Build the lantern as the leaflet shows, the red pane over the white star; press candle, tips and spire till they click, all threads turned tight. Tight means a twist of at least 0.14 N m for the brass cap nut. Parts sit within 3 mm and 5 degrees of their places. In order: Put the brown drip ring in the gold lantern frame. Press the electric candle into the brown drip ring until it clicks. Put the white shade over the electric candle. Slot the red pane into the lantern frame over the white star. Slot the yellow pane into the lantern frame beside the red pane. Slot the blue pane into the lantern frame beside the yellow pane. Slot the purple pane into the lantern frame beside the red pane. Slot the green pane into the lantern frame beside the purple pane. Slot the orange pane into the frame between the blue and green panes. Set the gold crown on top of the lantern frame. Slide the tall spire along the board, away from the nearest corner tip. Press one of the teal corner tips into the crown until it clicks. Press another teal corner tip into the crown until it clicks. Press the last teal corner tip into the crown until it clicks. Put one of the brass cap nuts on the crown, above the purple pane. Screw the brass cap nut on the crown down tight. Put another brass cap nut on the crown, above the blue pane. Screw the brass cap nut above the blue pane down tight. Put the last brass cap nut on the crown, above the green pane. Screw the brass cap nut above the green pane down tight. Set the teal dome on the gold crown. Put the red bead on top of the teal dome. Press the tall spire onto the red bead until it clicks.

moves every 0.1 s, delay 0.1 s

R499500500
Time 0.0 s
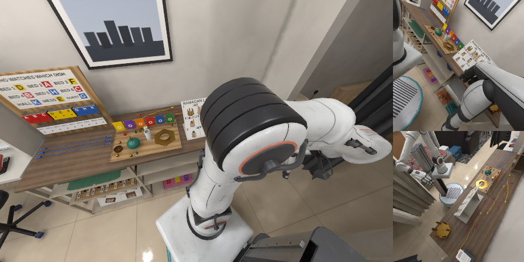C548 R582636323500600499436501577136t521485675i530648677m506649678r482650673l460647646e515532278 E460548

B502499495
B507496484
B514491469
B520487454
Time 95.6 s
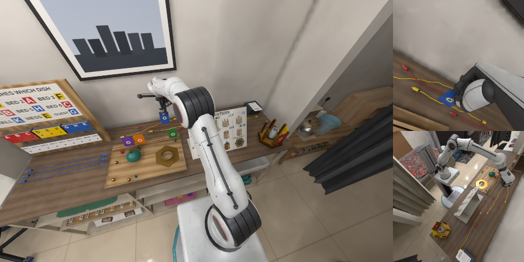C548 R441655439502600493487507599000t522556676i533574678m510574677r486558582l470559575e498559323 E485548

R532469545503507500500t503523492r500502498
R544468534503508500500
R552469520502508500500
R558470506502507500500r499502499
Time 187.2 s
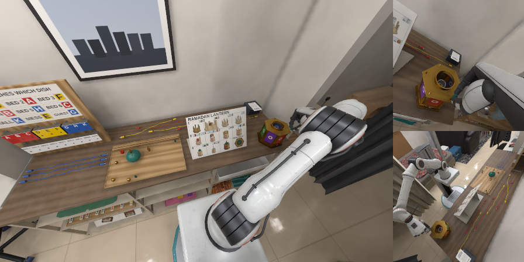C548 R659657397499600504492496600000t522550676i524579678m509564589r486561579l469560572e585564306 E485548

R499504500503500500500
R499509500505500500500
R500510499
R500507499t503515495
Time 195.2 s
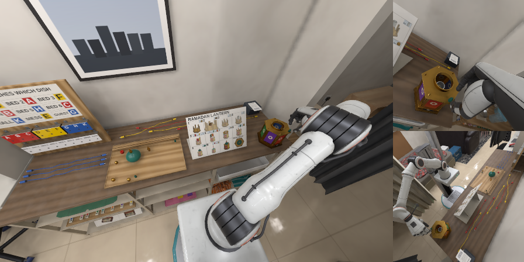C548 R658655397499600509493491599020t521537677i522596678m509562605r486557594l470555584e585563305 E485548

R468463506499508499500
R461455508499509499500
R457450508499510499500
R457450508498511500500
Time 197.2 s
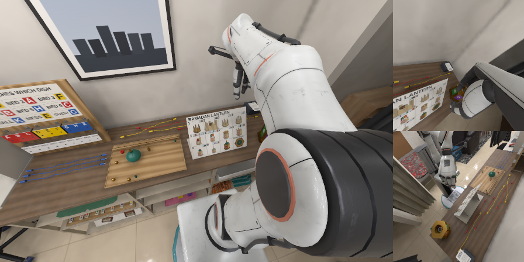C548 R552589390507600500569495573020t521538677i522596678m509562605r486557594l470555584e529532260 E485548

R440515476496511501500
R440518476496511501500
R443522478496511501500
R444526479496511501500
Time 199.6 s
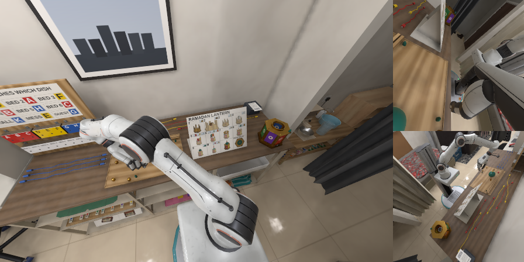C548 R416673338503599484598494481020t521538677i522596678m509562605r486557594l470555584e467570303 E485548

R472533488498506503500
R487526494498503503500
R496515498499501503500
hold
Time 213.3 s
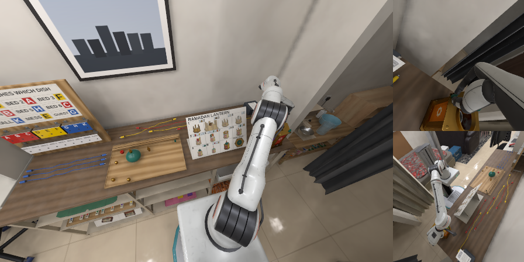C548 R648662429509598483598494517000t521552676i523581678m509561597r486557586l470557577e564580338 E485548

R499507498
R499509498t503512496m500500496r499501496l500501497
hold
Rm500501497r499502498l500501498
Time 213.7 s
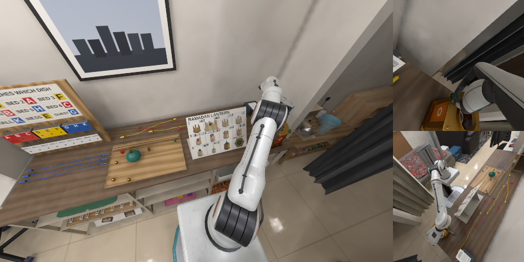C548 R648662429509598484598493517000t520552676i523581678m510562593r486558582l470558574e564580339 E485548

hold
Rm500502498r500502499
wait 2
R499504498t502506498i501494498
R499500498t500501500i500499500m500499501r500499500
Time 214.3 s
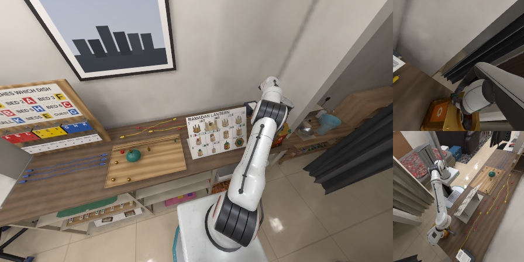C548 R648662429509598484598493517000t520552676i523581678m510564589r486561580l469559572e564580339 E485548

R499497498t500499500i500501500
R499493498t500498500i500502500
R496482498t500498500i500502500
R489470497t500497500i500503500
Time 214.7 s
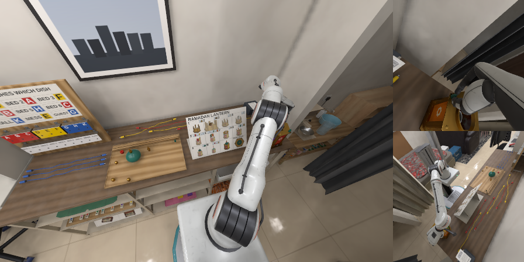C548 R647660429509598483598494517001t520550676i523582678m510563590r486560580l469559572e564580338 E485548

R470464495501500500500t501492500i499509500m500500503r500499506l501498505
R453466492501499500500t501490500i499511500m499499510r500499505l500498504
R444465491m499500507r500498510l501498508
R441464491500500501500t500495500i499504500m500500503l500499504
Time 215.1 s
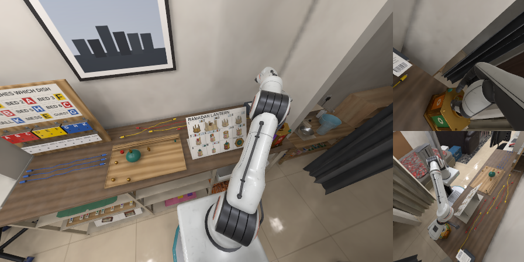C548 R633646427510598485598493518015t521541676i522593678m509562597r486559585l469557576e557568333 E485548

R442466491500500502500m500500503r500499506
R442466491r500500503l500500502
R442468490500500501500m500500503r500500502
R440470490500499501500m500500503l501500502
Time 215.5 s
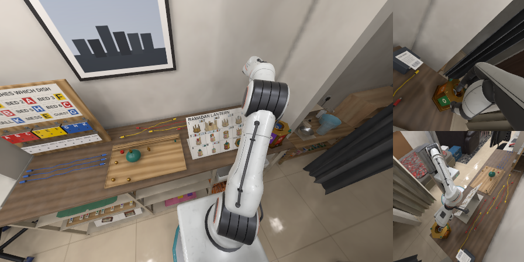C548 R608631424509599487598493518020t521538676i521595678m509562600r486557593l469556581e545554324 E485548

R437472490500499502500m500500503l501500502
R437475491m499500503
R438480491500500502500m499500503l500499502
R435482490
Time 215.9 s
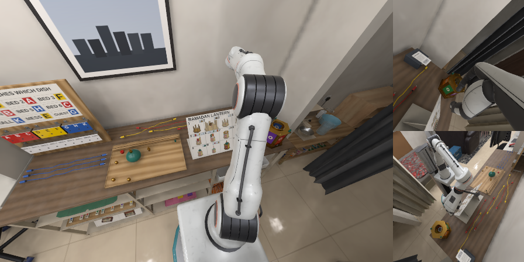C548 R581620420509599489598493519020t521538676i521596678m509562604r486557593l470556583e535546315 E485548

R436486489500499501500
R435489490500499501500
R434492490500500502500
R435494490500500502500
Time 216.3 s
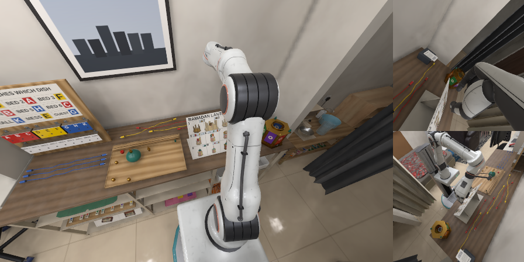C548 R553614417509599491598493520020t521538676i521596678m509562605r486557593l469555584e526542309 E485548

R435496490500499502500i500499500l501500500
R434497490
R434497490500499502500
R435498490i500499500
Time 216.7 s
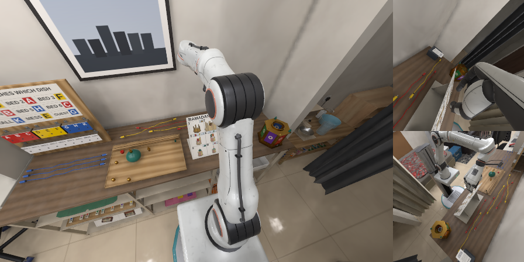C548 R524612413508599493598494521020t521538676i522596678m509562605r486557593l470555584e519542307 E485548

R434498490
R434501490501500502500
R434508490501499502500m499500501
R438516490i501500500
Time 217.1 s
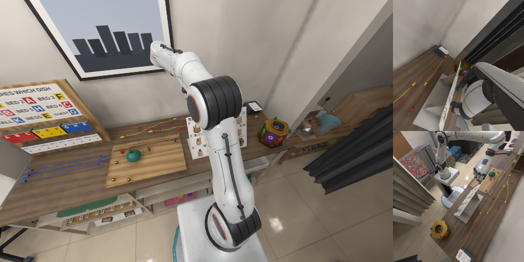C548 R495612409507600495598494521019t521538676i522595678m508562605r486557593l470555584e509545309 E485548

R442528491501499501500
R448539492502499502500
R461549493
R471557494501499502500
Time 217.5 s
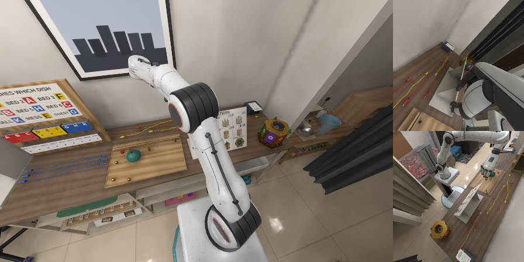C548 R471626406506600497597495522019t521538676i523595678m508561606r486557593l470555584e498551312 E485548

R480564495501499502500
R487564497502499502500m499500500
R491565497
R492565497502500502500
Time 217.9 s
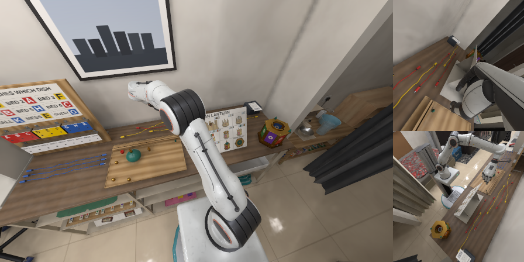C548 R463654405506600498597495523019t521538676i523595678m507561606r486557593l470555584e491557316 E485548

R493564498
R494561497501499502500
R496549498i501500500
R499534499
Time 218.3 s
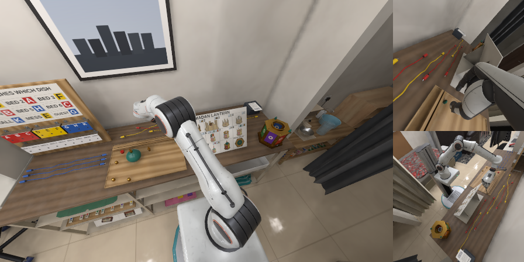C548 R459681404505600499597496524019t521538676i523595678m507561606r486557593l470555584e484567321 E485548

R501516499501500501500m499500500
R502505499i501500500
hold
R501499500
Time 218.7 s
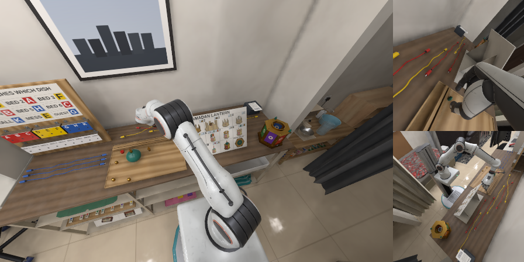C548 R459687404504600500597496524019t521538676i525595678m506562606r486557593l470555584e482570323 E485548

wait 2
R502499500
hold
R502500500
hold
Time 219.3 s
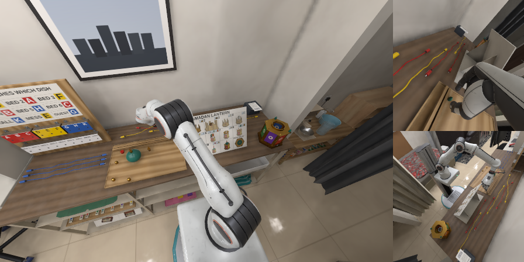C548 R459687404504600500597496524019t521538676i526595678m506562606r486557593l470555584e483570323 E485548

hold
hold
R502508500
R502518500501500500500t500501501i499499500
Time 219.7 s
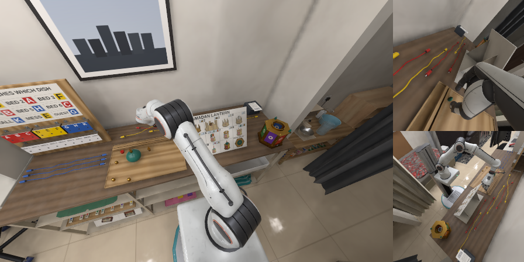C548 R459688404504600500597496524019t521538676i526595678m506562606r486557593l470555584e483570323 E485548

R502522499t500504501i499497500
R501517499
R502509499t500506500i499496500
R501503499t500506500i500496500
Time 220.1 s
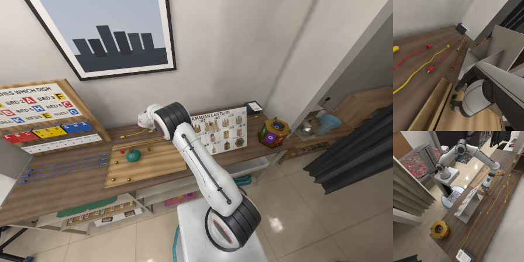C548 R460696404504600501597496524015t521541677i525593679m506561605r486557593l470555584e481574325 E485548

R501499499t500506499i500495499m499501500
Rt500506499i501494499
Rt500505500i501495500
Rm499500500
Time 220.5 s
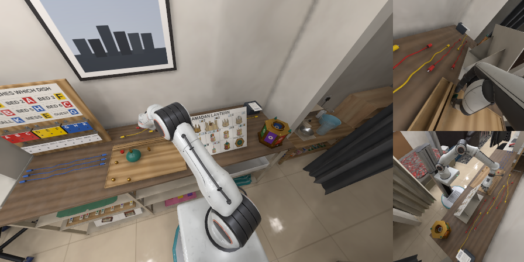C548 R460697404504600501597496524004t521549676i526587678m505562605r486557593l470555584e481575325 E485548

Rt500503500i501496500
Rt500505500i501495500
Rt500505500i500495500
Rt500503499i498497499m501500500
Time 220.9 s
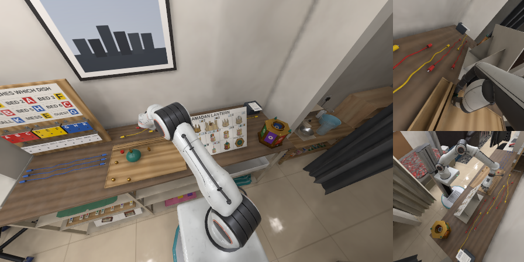C548 R460697404504600501597496524000t521552677i527584679m505562605r486557593l470555584e481575325 E485548

Rt501508496i499492496m502500497r500500497l500501497
Rt502512495i500488495m502499495r500500496l501500496
Rt501508498i499494498m502500495r500500496l501501496
Rt501505499i499496499m501500495r500500496l501501496
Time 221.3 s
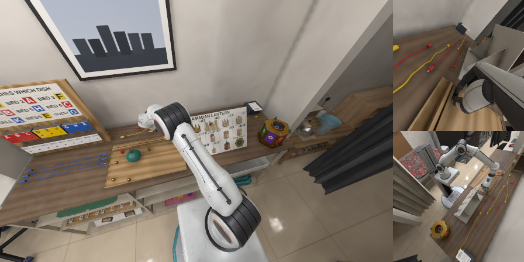C548 R460697404504600501597496524000t521553676i526582678m507561601r486557590l470556581e481575325 E485548

Ri499495498m501500496r500500496
R501497500m501500496r500501496l500501497
R501485500m501500496r499501496l500501497
R502471500t500505498i499494498m501500496r499501496l500501497
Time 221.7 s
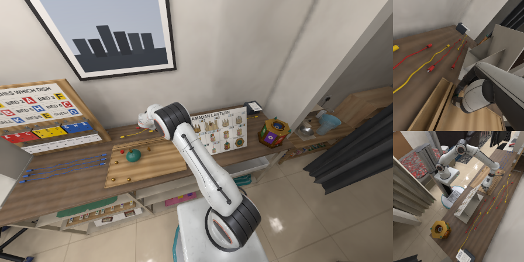C548 R460696404504600501597496524000t521553676i524583678m509562596r486558585l470557577e481575325 E485548

R504455501500502500500t500506498m500501496l500501497
R507445503500504500500m500501497r500502498
R507439504500505500500t500508498i501492498m500501497r500502498l500501498
R507437503499505500500t501510497i502491497m500501498
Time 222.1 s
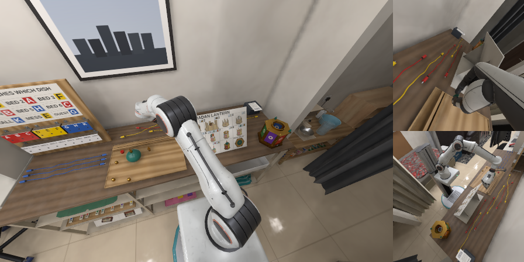C548 R462675405504600502598496520000t521552676i522583677m509563591r486559581l469559574e485566322 E485548

R508436504499505500500t501511497i502489497r499502498
R510435504500506499500t501513496i502488496
R514436504500506499500t501514496i502487496
R519439504499506499500
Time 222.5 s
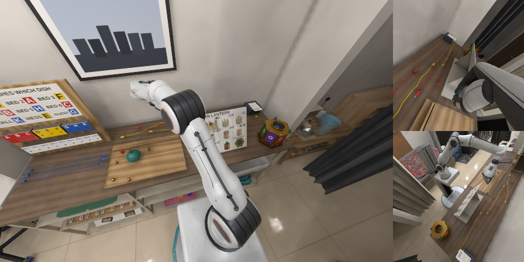C548 R465647407503600502599496512000t520553676i523583678m509564590r485561580l469559572e491559318 E485548

R529445504499507499500m500500499
R539450503499508500500
R550460502499507500500
R558472502499507499500
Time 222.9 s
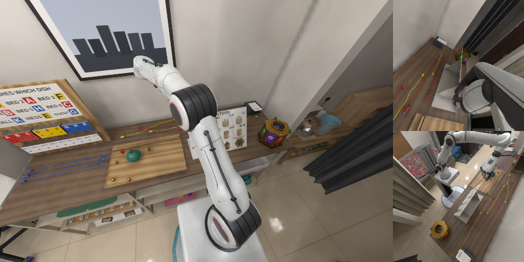C548 R479624408503600501600497502000t520553676i523583678m509564589r485561580l469559572e498553315 E485548

R563485501500507499500
R565494500500506499500
R568500500500506499500t500513495i502486495
R567504500499506499500
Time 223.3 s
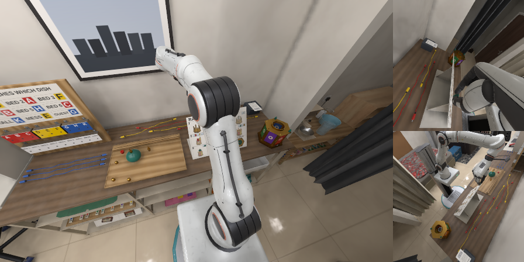C548 R505618409503600500600497493000t520553676i523583678m509564589r485561580l469559572e509546312 E485548

R567506499499506499500
R564507499500506499500
R564508499501506498500
R565510498500505498500
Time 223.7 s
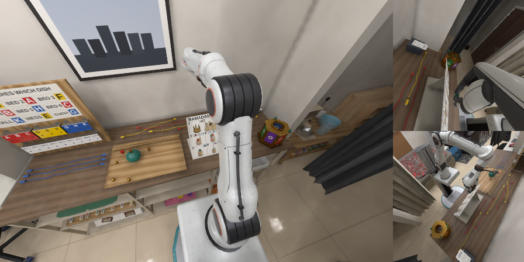C548 R533621409502600499599498484000t518553676i524582678m509564589r485561580l469559572e519543310 E485548

R565512497500505499500
R564513497500506499500
R563515497501506499500
R564517497501506498500
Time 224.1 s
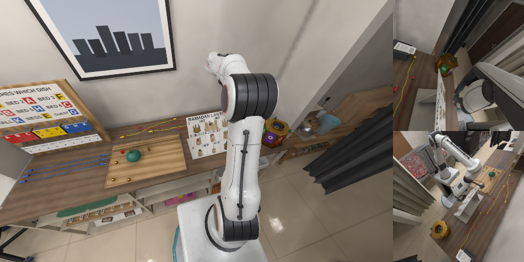C548 R561627408502600499597497476000t518553676i524582678m509564589r485561580l469559572e527543310 E485548

R563519496500505498500
R561521496500505499500
R561523495501506499500
R561524495501506498500
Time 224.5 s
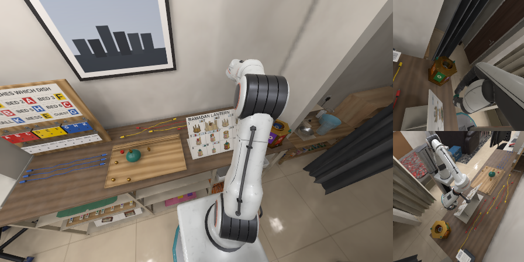C548 R588636407502600498595497468000t518553676i524582678m509564589r485561580l469559572e536545314 E485548

R560524495501505498500
R560524495500505499500
R557524494500505499500
R549523495501505499500
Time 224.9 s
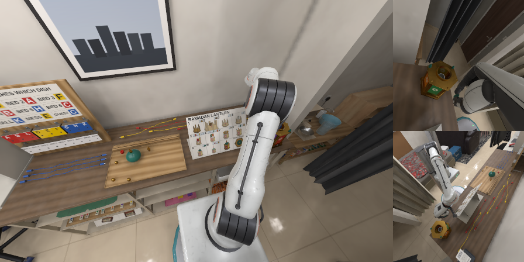C548 R614646404502600498592497461000t518553676i524582678m509564589r485561580l469559572e546551320 E485548

R531523497
R515522498501501498500
R504513499
hold
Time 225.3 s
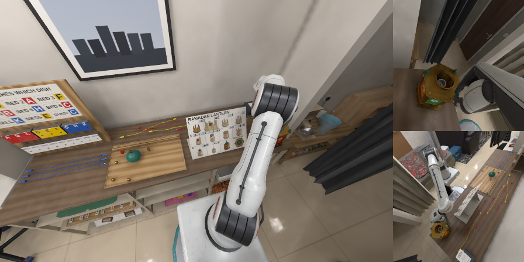C548 R626656403502600498590497457000t518553676i524582678m509564589r485561580l469559572e553557324 E485548

R499499499
Rt503508498i501491497
Rt502504499i500495498
Rm500500501
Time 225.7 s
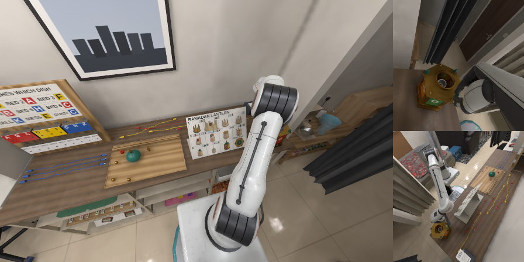C548 R626656404503600499590496458000t518553676i524582678m509564589r485561580l469559572e553557325 E485548

Rt501505499
R498499498
hold
hold
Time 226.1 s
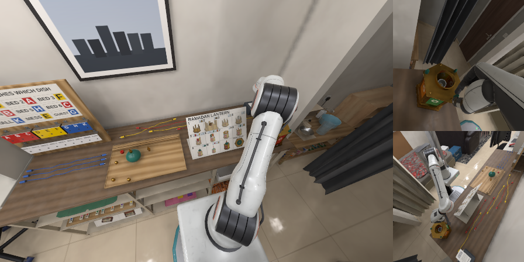C548 R626657403503600498590496458000t519552676i523583677m509564590r485561580l469559572e553557325 E485548

hold
R500503500503500501500t501506498m500500501r500500501l501500501
R500508501505500503500
R500509500504500502500t501507498
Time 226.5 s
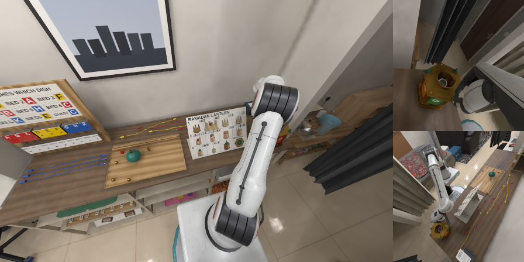C548 R626658404502600501591498458000t519552676i523583677m509564590r485561580l469559573e553557324 E485548

R500507499t501508498i501492498r500500499
R499505499t501506498i501494498m500500499l500500499
R500504499t501505499i501494499
Rt501506498
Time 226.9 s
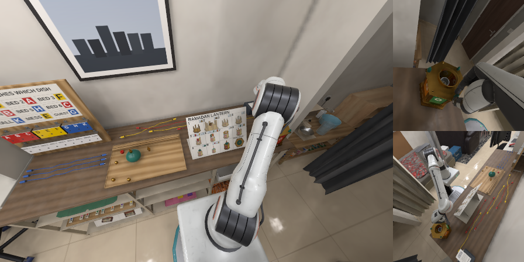C548 R626661404501600504591500458000t519553676i523583677m509564590r486560580l469559573e554557324 E485548

R499502499t501508498i501492498
Rt501509498i501491497
Rt501510497i501489496r500501499
R499502498t502512497i502488496
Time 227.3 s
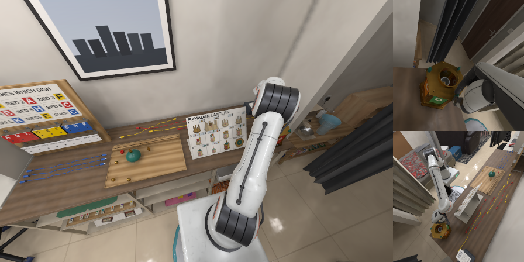C548 R626661405501600504591500458000t518553676i523582678m509564589r486560580l469559572e554557324 E485548

Rt505517495i502484495
R499504498t506526490i504476490m500500501r500500501l501500501
R499506499t506527489i504474489
R499507499t505528489i504473489m500501500r499500500l501500500
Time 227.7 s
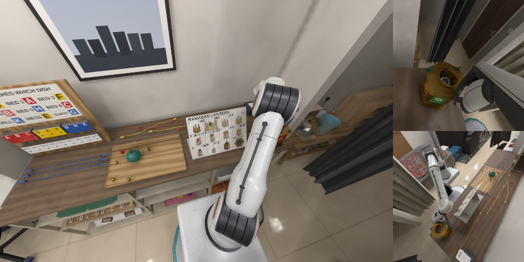C548 R626661405501600504591500458000t519554676i523582677m509564590r486561580l469559573e554557324 E485548

R499507498i504473489
R499507498
hold
R499507498
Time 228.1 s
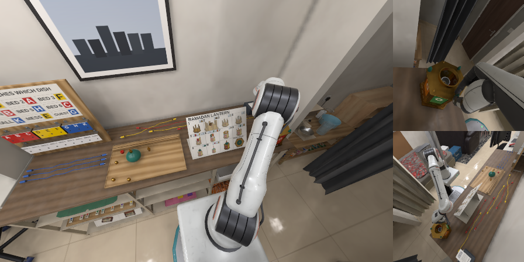C548 R626662405502600504591500458000t519554676i523582677m510564589r485561580l469559572e554558325 E485548

R499508498
hold
R499507498
hold
R499508498
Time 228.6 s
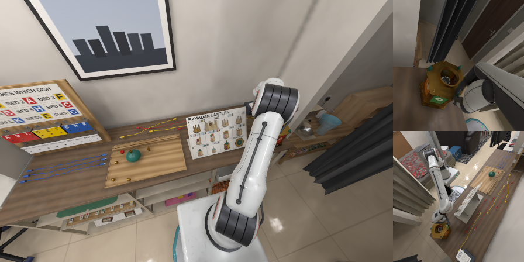C548 R626663405502600504591500457000t518554676i523582677m510564589r485561580l469559572e554558325 E485548

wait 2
R500504498t505523492i504478492r500501499
R500501498t504516495i503484495
R500500498t501506498i501495498r500500499l501500500
Rt499500500i499500500r500499500l500500501
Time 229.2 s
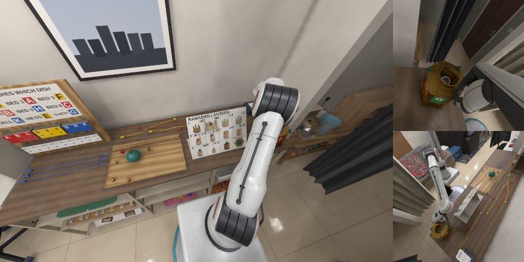C548 R626663404501600504590500457000t519553676i523582678m510564589r485561580l469559572e554558325 E485548

Rt499499500i499501500l500500501
Rt500499500i500502500l500500501
Rt501499499l501500500
Rt500499499i499502499
Ri499502500
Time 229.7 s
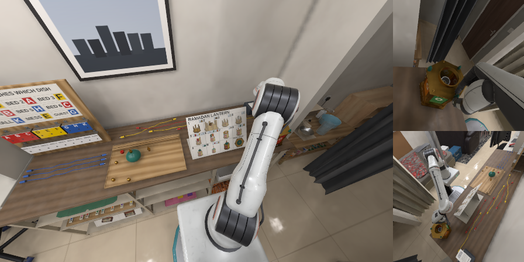C548 R626663404501600504590500457002t519551676i523584677m510565589r486560580l468559573e554558325 E485548

Ri499502500
R499496498
R499493497t503500501i499503501m499497516r500497514l501496512
R500493497t503502501i500499501
Rl501498509
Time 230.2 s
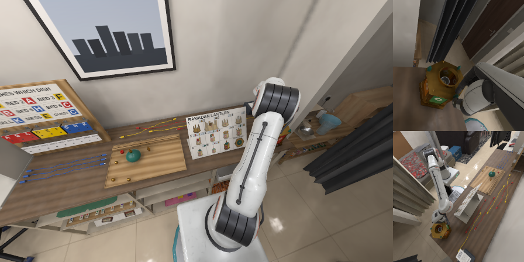C548 R626662404501600503591500458003t519550676i522587677m509563594r486559584l469558576e554557324 E485548

Rt501504500i501496500
R499499499t500499500i500495500
hold
Ri500498500
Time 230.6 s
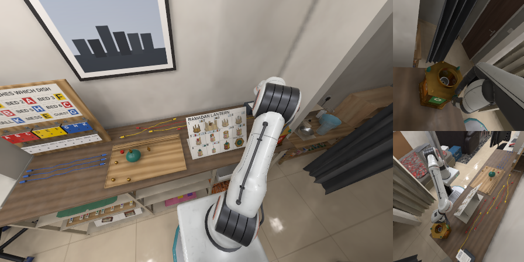C548 R626661404501600503591500458000t521551677i523583678m509561605r486557594l470555585e554557324 E485548

Rt501505499i501496499m500500499r500500499l500500499
Rt501510498i501492497m500500496r500500496l501500496
Rt502513497i502489496m500500495
Rm500500495r500500496l501501496
Rt501512496i502489496m500500495r500500496l501501496
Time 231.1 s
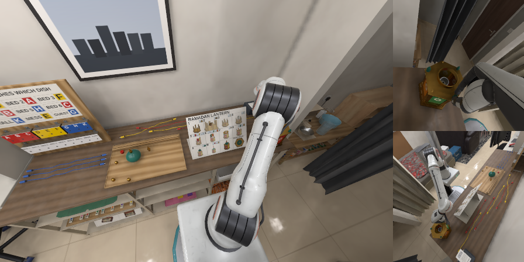C548 R626661404501600503591500457000t521553676i523580678m509562602r486557590l470556581e554557324 E485548

R500501499m500500496r500501496
R500504499m500500496r500501496l501501497
R499506499m500500496r500501496l500501497
R499508499m500500496r500501496l500501497
